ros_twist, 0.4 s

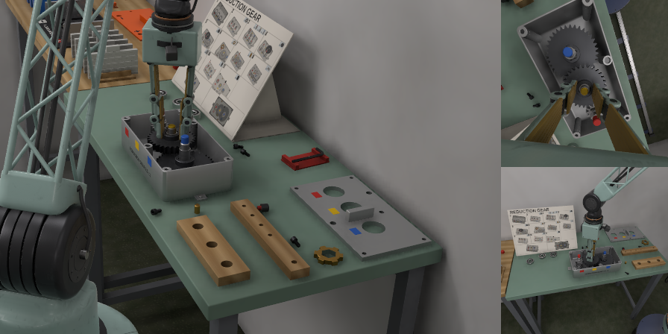R 571 -406 92, 0 0 -100, 49 87 0, 38. Base. Camera -1006 161 869, 80 -39 -46, -41 -91 5

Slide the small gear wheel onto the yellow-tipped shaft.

twist: {linear: {x: 0.001, y: -0.001, z: -0.010}, angular: {x: 0.00, y: 0.00, z: 0.00}}
gripper: {position: 0.000}
cmd_vel: {linear: {x: 0.000, y: 0.000}, angular: {z: 0.000}}
